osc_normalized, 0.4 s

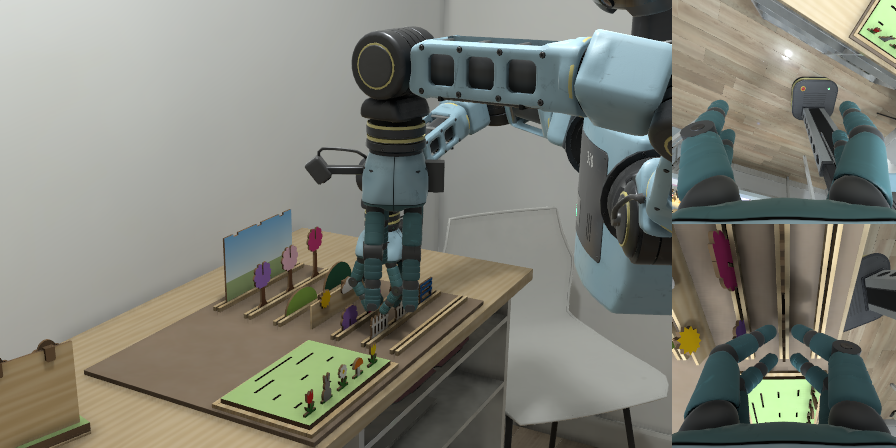R 409 -264 73, 0 0 -100, -90 43 0, 15, tips 18 -15 131, 19 16 131, -19 15 131, -19 -15 131. L 363 305 335, 0 0 -100, 0 -100 0, 112, tips 19 66 131, 19 -66 131, -19 -66 131, -19 66 131. Base. Camera 324 1222 676, 10 -95 -30, -99 -11 -1

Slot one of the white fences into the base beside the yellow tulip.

[-0.003, 0.007, -0.084, 0.000, 0.000, 0.000, 0.91, 0.000, 0.032, 0.003, 0.000, -0.031, -0.001, 0.000, -0.033, -0.001, 0.000, 0.031, -0.002, 0.000, 0.000, 0.000, 0.000, 0.000, 0.000, -1.00, 0.000, 0.000, 0.000, 0.000, 0.000, 0.000, 0.000, 0.000, 0.000, 0.000, 0.000, 0.000, 0.000, 0.000, 0.000]
